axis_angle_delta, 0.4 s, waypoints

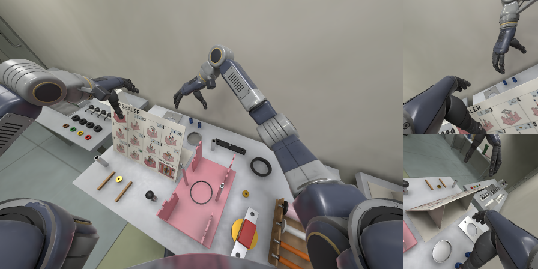R 581 50 1009, 0 0 -100, 9 100 0, 96, tips 15 -19 120, 21 112 121, 4 112 122, -13 113 118, -28 110 98. L 502 269 1096, 25 -6 -97, -93 25 -26, 96, tips 15 12 123, 21 -106 124, 4 -106 125, -13 -107 122, -28 -104 102. Base. Head 0 52. Camera 109 2 1413, 61 0 -79, 0 -100 0

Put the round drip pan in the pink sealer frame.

right position: 0.0 -0.4 -16.2; rotation: 0.02 -0.99 -0.14 0.1; thumb: 0.0 0.0 0.0; index: 0.0 0.0 0.0; ring: 0.0 0.0 0.0; little: 0.0 0.0 0.0
left position: 0.0 0.0 0.0; rotation: 0.99 -0.15 -0.07 0.1
base: 0.0 0.0 0.0
head: -0.2 -0.1
